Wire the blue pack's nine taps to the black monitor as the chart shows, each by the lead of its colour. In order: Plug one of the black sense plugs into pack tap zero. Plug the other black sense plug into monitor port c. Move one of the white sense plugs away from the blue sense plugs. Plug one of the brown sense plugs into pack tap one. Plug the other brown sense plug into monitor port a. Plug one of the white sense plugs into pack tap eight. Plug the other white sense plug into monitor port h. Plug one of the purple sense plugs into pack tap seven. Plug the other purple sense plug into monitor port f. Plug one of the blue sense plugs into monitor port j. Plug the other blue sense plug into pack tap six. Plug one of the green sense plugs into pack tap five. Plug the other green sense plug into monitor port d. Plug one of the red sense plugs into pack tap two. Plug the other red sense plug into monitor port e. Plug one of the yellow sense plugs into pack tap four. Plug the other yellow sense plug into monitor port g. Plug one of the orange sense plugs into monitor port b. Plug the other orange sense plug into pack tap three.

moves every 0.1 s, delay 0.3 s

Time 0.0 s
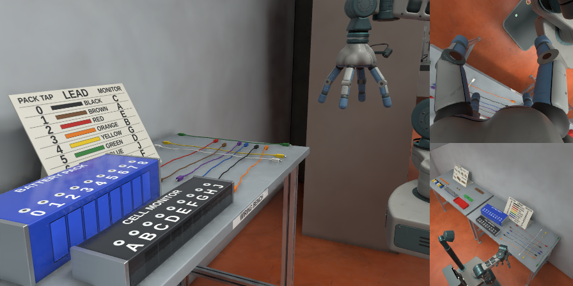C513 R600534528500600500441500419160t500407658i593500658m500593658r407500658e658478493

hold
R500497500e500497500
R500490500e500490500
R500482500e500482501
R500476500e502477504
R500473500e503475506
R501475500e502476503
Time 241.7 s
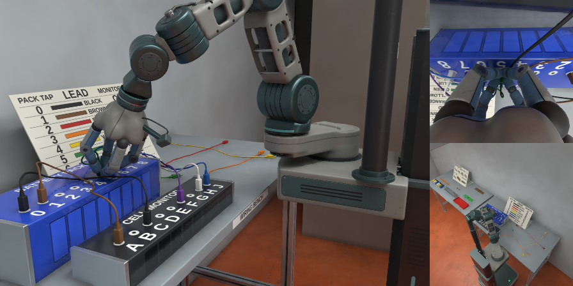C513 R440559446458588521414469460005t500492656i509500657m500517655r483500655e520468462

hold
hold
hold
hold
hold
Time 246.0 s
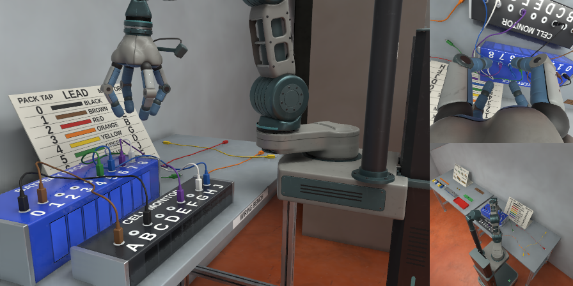C513 R456530465495600502418497443058t500461658i539500658m500538658r462500658e527462486

R507504541502492488500
R508510543502491487500
R507518546501490485500
R506528541501489484500
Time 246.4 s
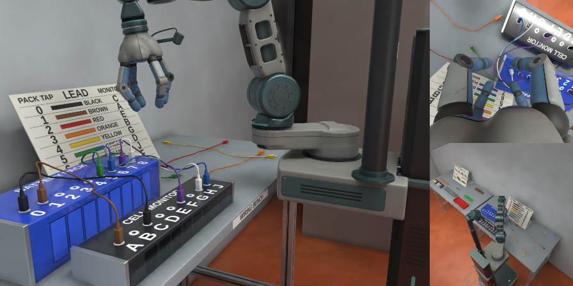C513 R460528486517599504428515432057t500462658i538500658m500538658r462500658e519463499

R505537536501488483500
R505544530500489483500
R505549523500490484500
R505550517500490486500
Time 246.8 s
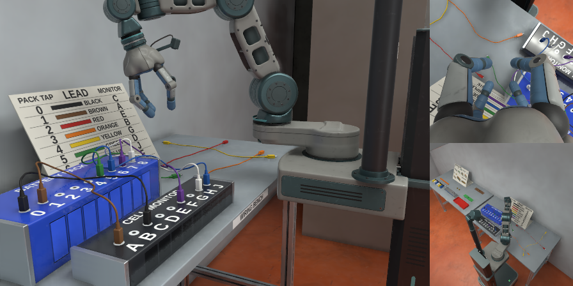C513 R463535504536593510444530423057t500462658i538500658m500538658r462500658e509468513

R505549516500490487500
R505545513501491488500
R503539510502492490500
R501531507503494493500
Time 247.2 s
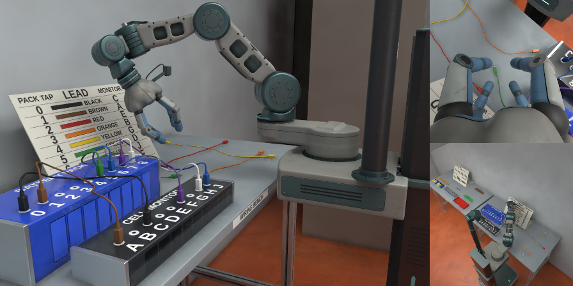C513 R466555514554582518466541416057t500462658i538500658m500538658r462500658e495482520

R501524505503495495500
R500516503503497497500
R500509501502498499500
hold
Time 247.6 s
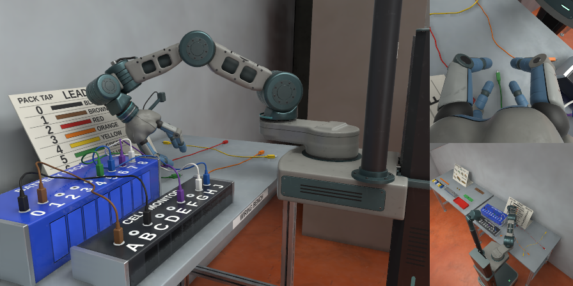C513 R468572519564572527483548414057t500462658i538500658m500538658r462500658e486499521

R500501500
hold
hold
R501501501t500504500i496500500m500496500r505500500
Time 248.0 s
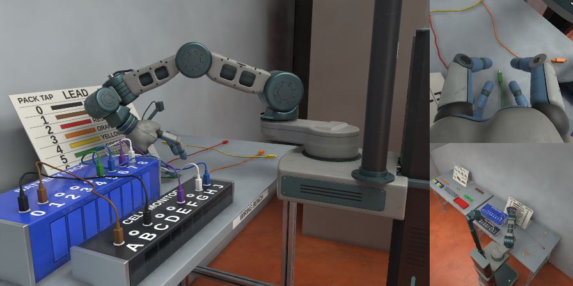C513 R468577520565569531487550415057t500462658i538500658m500538658r462500658e484505521

R501503501500499500500t500512500i487500500m500487500r513500500
R501504501t500512500
R502505501t500506498i491500497m500490497r510500497
R502505502500499500500t500504500i495500500m500495500r504500500
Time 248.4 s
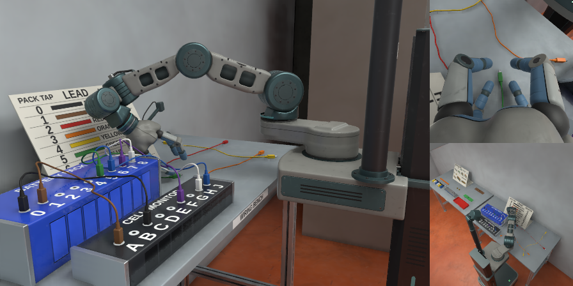C513 R468577521565569531487550415054t500464658i537500658m500537658r463500658e484505521

R502504502t500507498i489500496m500489496r511500496
R502504501t500502501i499500501m500500501r500500501
R502505501500499500500t500505498i492500497m500492497r508500497
R501507501t500498501i504500502m500504502r496500502
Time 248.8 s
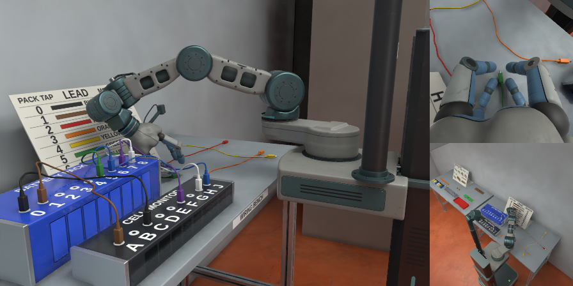C513 R468579521564569532489550414032t500474657i526500657m500525657r475500657e484507521

R500509500
R500510500r495500502
R500510500t500504501i497500501m500497501r503500501
R500507500r505500500
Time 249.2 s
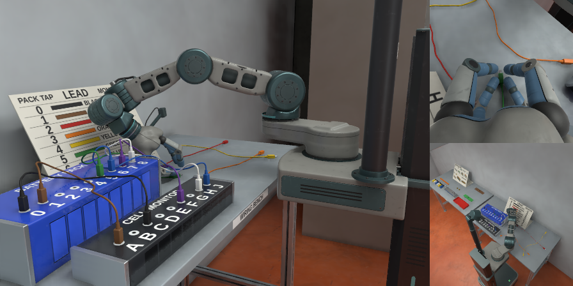C513 R469582522564569533490550414024t500477656i521500656m500521656r479500656e484509522

R501506500t500505500i495500500m500496500
Rt500506500i495500500m500502501r498500501
Rt500506500i495500500
Rt500506500i495500500
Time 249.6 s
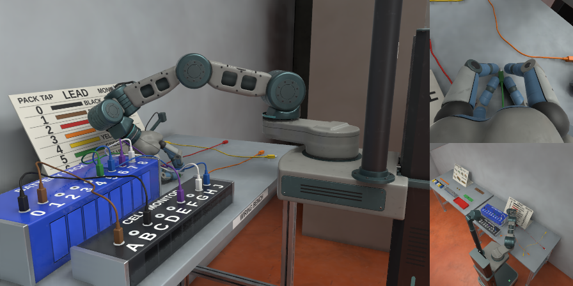C513 R469585521564569533490551414021t500480658i521500658m500519657r481500657e484512522

Rt500506500i495500500m500503501r497500501
Rt500506500i495500500
R501503500t500506500i495500500
Rt500506500i494500500
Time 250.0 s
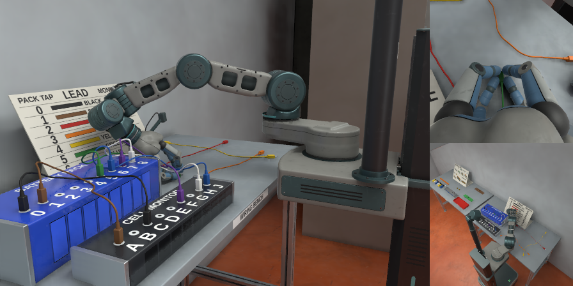C513 R469585522564569533490551414014t500486658i515500658m500519657r481500657e484512522

Ri494500499
Rt500503498i496500498m500501500r499500500
Rt500509495i488500493m500492497r507500497
Rt500516489i477500485m500481490r519500490
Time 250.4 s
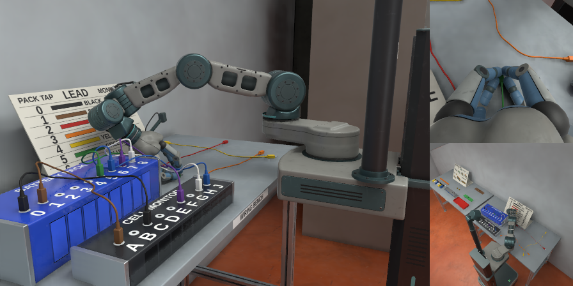C513 R469585522564569533490551414009t500491659i512500659m500519656r481500656e484512522

Rt500523484i467500476m500471482r529500482
Rt500523484i466500475m500470481r530500481
R500500501i467500475
R500498501
R500495500
